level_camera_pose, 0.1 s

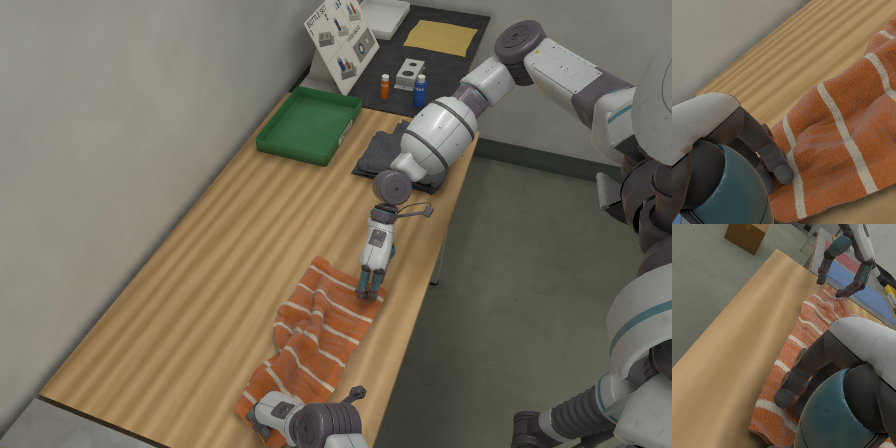R 95 1105 909, -4 100 -7, -41 -8 -91, 39, tips 22 29 153, 30 88 155, 6 88 154. L -111 1103 525, -6 100 5, 83 8 -55, 39, tips 21 -29 153, 30 -88 154, 6 -88 154. Base. Camera 1136, 0 70 71, 100 0 0
R524776477496600493459492409039t500500500i500500500m500500500 L472776381494600505583508445039t500500500i500500500m500500500 B500500500

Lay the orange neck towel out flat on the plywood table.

R524779477496600493459492409039 L472778381494600505583508445039
